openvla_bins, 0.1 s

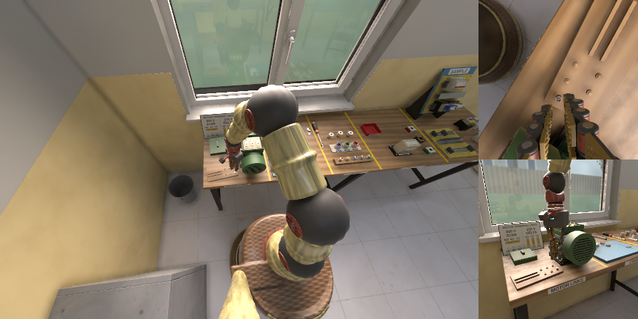R -27 49 981, 0 53 85, -67 -63 39, 14. Camera 950, 0 -52 -86

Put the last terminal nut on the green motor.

128 131 133 128 128 127 28
